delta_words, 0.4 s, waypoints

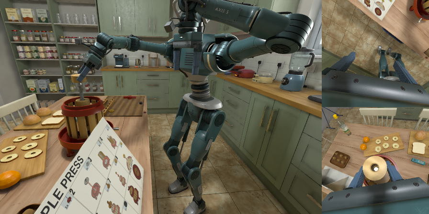R -372 133 711, -54 76 -35, -55 0 84, 57. L 90 71 584, 0 100 0, -45 0 90, 110. Base. Camera 490, 1 35 93, 100 -2 0

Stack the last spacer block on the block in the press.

R down 36 near 1 tipaway 0 close 10 L right 0 B500500500
